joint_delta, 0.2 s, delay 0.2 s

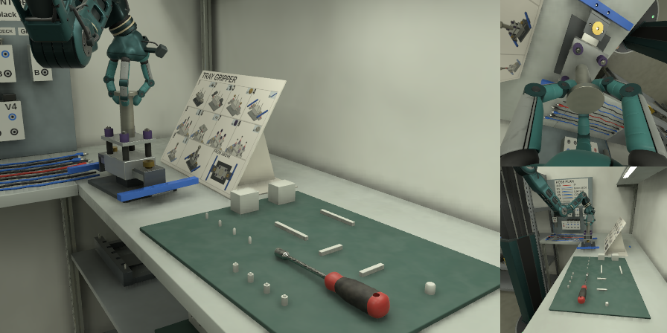R joints -72 34 86 -27 -97 -135, 263 459 218, -10 -2 -99, -94 -31 10, 27, tips 0 -21 150, 19 11 150, -19 11 150. Torso joints 844. Base. Camera 197 -730 361, 29 92 -26, 95 -30 0

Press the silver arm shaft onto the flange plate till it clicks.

R502497488502514505485t500505498i485499495m517495492 B500500500
